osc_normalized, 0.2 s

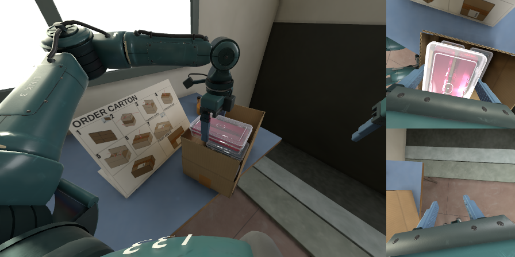R 502 -282 257, 33 -7 -94, -21 -98 0, 60. L 452 107 218, -1 0 -100, 99 -17 -1, 106. Base. Head 23 39. Camera 109 33 492, 72 30 -63, 39 -92 0

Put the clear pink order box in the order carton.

[0.000, 0.000, 0.000, 0.000, 0.000, 0.000, -0.09, -0.006, 0.004, -0.222, 0.000, 0.000, 0.000, -0.82, 0.000, 0.000, 0.000, 0.000, 0.000]
